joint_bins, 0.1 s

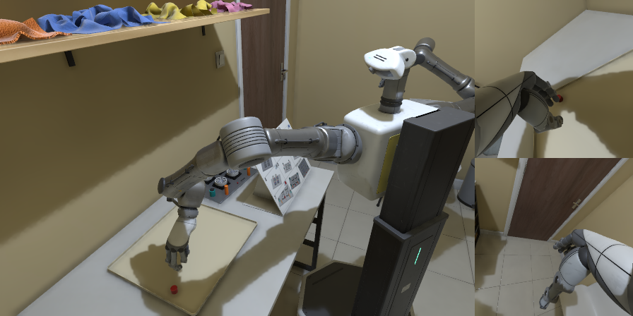R joints -14 85 51 127 91 -91 31, 426 -522 362, 0 0 -100, 100 0 0, 104, tips 9 -10 133, 25 112 135, 7 113 135, -11 113 131. L joints 68 128 -114 101 -106 68 -52, 143 751 79, -1 -1 -100, 69 -72 0, 31, tips 15 -27 134, 26 -74 135, 7 -74 136, -11 -43 71. Torso joints 662. Base. Camera -539 856 819, 78 -38 -49, -46 -89 -5

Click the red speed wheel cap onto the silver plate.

128 128 128 128 128 128 128 255 128 128 128 128 128 128 128 128 128 128 128 128 128 129 120 122 126 115 120 76 128 128 128 128 128 128 128 128 128 128 128 128 129 128 128 128
